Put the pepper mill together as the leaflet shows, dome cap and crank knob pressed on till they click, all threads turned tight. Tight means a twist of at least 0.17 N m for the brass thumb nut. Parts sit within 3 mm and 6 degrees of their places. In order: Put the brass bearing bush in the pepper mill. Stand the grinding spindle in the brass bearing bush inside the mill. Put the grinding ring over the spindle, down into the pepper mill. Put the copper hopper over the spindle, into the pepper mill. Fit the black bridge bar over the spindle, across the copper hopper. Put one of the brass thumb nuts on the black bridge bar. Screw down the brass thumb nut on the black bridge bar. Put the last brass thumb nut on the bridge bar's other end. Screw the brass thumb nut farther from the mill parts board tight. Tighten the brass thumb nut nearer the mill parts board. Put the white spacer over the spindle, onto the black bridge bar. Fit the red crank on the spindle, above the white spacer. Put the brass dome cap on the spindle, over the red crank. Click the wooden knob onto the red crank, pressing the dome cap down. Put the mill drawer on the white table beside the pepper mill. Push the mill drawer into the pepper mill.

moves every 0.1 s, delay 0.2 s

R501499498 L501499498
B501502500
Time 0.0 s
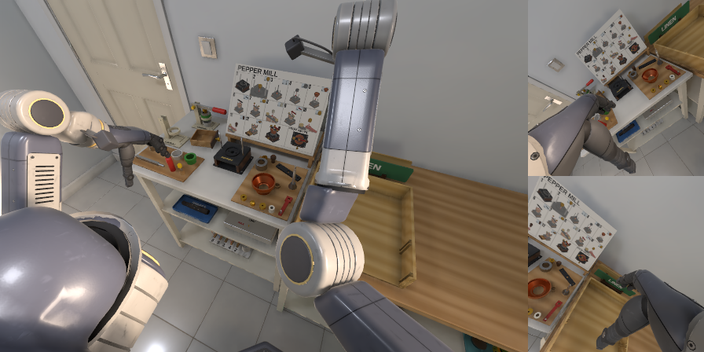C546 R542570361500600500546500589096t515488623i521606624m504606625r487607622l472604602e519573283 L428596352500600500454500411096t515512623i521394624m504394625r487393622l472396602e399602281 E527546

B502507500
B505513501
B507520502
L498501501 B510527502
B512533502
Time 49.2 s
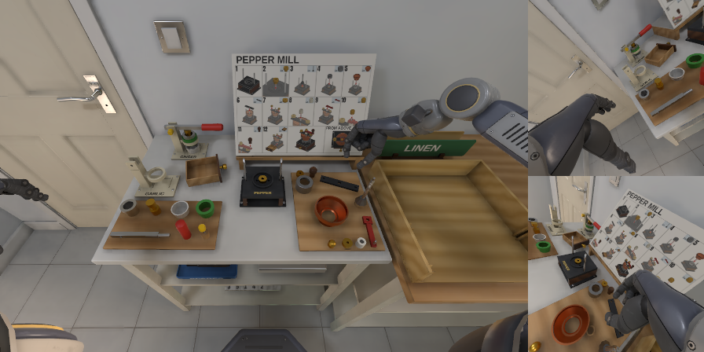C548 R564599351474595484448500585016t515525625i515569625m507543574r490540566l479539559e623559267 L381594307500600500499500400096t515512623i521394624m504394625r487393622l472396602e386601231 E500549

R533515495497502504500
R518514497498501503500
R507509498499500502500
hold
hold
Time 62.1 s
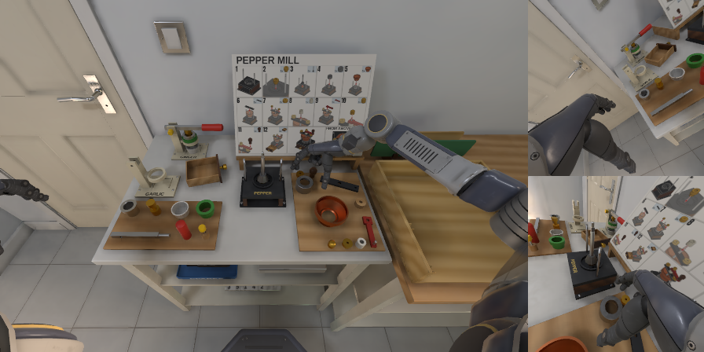C549 R535625362474593473429500570096t515489623i523605624m506602625r490540566l479539560e607574292 L381595307500600500499500400096t515512623i521394624m504394625r487393622l472396602e387601231 E500549

hold
hold
R499506501t500513501i500492501m500490500
R497513503t500516501i500488501m500488500
R496516503t500514500i500487500m500488500
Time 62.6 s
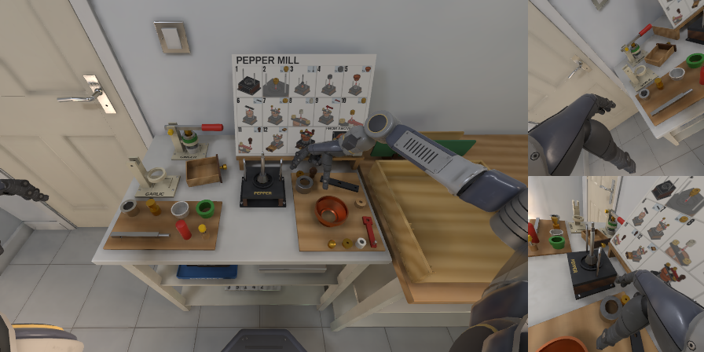C548 R535626362474593473429500570096t515491624i523603625m506604625r490540566l479539560e607575292 L381595307500600500499500400096t515512623i521394624m504394625r487393622l472396602e387601231 E500549

R497516502t500505500i500495500m500495500
R499514500500500500500t500502500i500495500m500495500
R500511499t500502500i500499500m501500500
R501505499t500508500i500496500m500497500r500500499l500500499
Rt500501500i500499500m500497500r500500501l501500500
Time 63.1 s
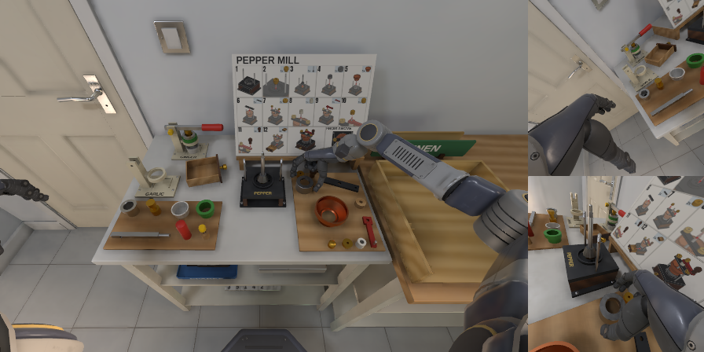C549 R534634363474592472429501570071t515505624i523590625m506592625r490540566l479539560e604580293 L381595306500600500499500400096t515512623i521394624m504394625r487393622l472396602e387601231 E500549

Rt500498500r500500501
hold
Rt500505500i500496500m500496500
Rt500512500i500488500m500488500
Rt500512500i500488500m500488500
Rt500511500i500488500m500488500
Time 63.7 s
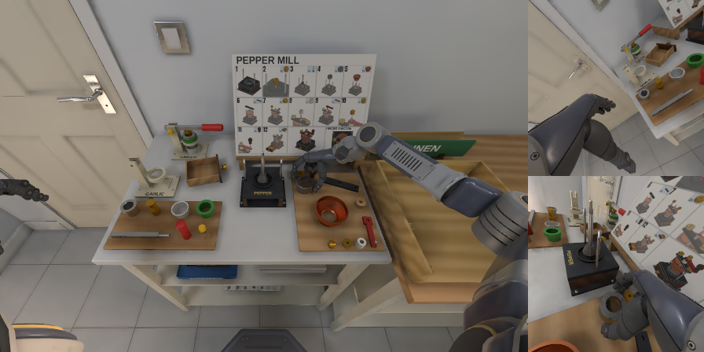C549 R534635363474592473429501570062t515509624i523586625m506586625r490540567l479539560e604580293 L381595307500600500499500400096t515512623i521394624m504394625r487393622l472396602e387601231 E500549

Rt500502500i500501500m500500499r500500499
Rt501509499i500498500m500498499r500500497l500500498
Rt501516497i499495499m500496498l500500497
Rt501516498i499493499m500494499r500500497
R500498499t501517497i499489498m500490498r500500497l501500497
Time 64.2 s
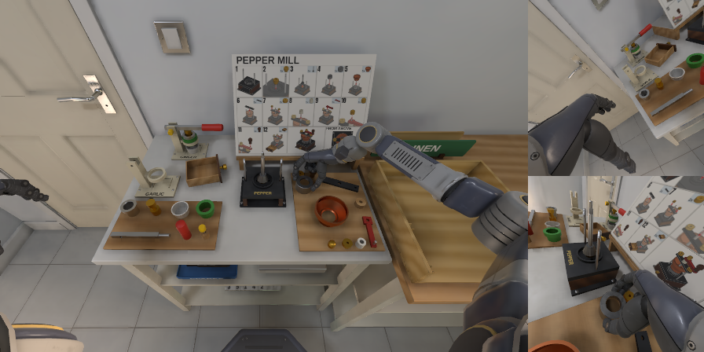C549 R534635363474592473429501570048t515516624i524579626m506579625r490540564l479539558e604580293 L381595307500600500499500400096t515512623i521394624m504394625r487393622l472396602e387601231 E500549

R500491499r500500497e501493502
R500482499t501517497r500500497l500501498e503487502
R499471499500501500500i499491499r500500497l500500498e504483502
R498462499500503500500e505480501
R494454498500504500500t502518497r500501497l500501498e505475501
